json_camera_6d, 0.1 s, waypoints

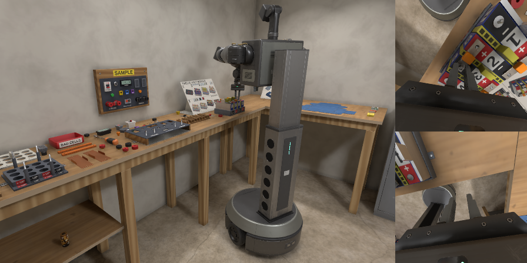R 517 -369 2111, 0 95 30, 64 -23 73, 27. L 338 -281 2032, 0 95 30, -96 -8 25, 14. Base. Camera 1321, 0 -95 -30
{"right": {"position": [0.517, -0.369, 2.111], "rotation": [-0.767, -0.190, 0.613, 0.641, -0.233, 0.731], "gripper": 0.027}, "left": {"position": [0.338, -0.281, 2.032], "rotation": [-0.267, 0.291, -0.919, -0.964, -0.079, 0.255], "gripper": 0.014}, "base": [0.000, 0.000, 0.000]}

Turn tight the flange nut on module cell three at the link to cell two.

{"right": {"position": [0.517, -0.369, 2.111], "rotation": [-0.772, -0.188, 0.607, 0.636, -0.234, 0.736], "gripper": 0.027}, "left": {"position": [0.339, -0.282, 2.032], "rotation": [-0.172, 0.296, -0.940, -0.985, -0.049, 0.164], "gripper": 0.000}, "base": [0.000, 0.000, -0.001]}
